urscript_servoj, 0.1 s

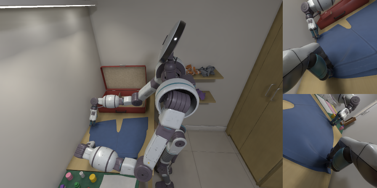R joints 43 11 -14 60 59 -80 -100, 779 -126 24, 30 10 -95, -15 99 6, 0, tips 20 44 154, 32 62 155, 5 61 155. L joints 27 21 -12 86 57 -83 -61, 640 188 22, 0 -2 -100, -31 95 -2, 0, tips 20 -38 152, 28 -58 153, 6 -57 153. Torso joints 568. Base. Camera 121 803 1056, 10 -82 -56, -99 -9 -6
servoj([0.7496, 0.1988, -0.2489, 1.0469, 1.0294, -1.3970, -1.7507]) # right
rq_move(255) # right
set_thumb([0.020, 0.044, 0.154]) # right
set_index([0.032, 0.062, 0.155]) # right
set_middle([0.005, 0.061, 0.155]) # right
servoj([0.4653, 0.3591, -0.2163, 1.4966, 0.9961, -1.4407, -1.0576]) # left
rq_move(255) # left
set_thumb([0.020, -0.038, 0.152]) # left
set_index([0.028, -0.058, 0.153]) # left
set_middle([0.006, -0.057, 0.153]) # left
set_torso([0.568])
set_base([0.000, 0.000, 0.0000])

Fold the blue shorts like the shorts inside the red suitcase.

servoj([0.7343, 0.2085, -0.2438, 1.1051, 1.0308, -1.4082, -1.7236]) # right
set_thumb([0.025, 0.072, 0.143]) # right
set_index([0.028, 0.044, 0.147]) # right
set_middle([0.006, 0.052, 0.150]) # right
servoj([0.4608, 0.3663, -0.2148, 1.5299, 0.9955, -1.4481, -1.0464]) # left
set_thumb([0.024, -0.064, 0.144]) # left
set_index([0.029, -0.043, 0.146]) # left
set_middle([0.006, -0.052, 0.149]) # left
set_base([0.000, 0.000, 0.0001])
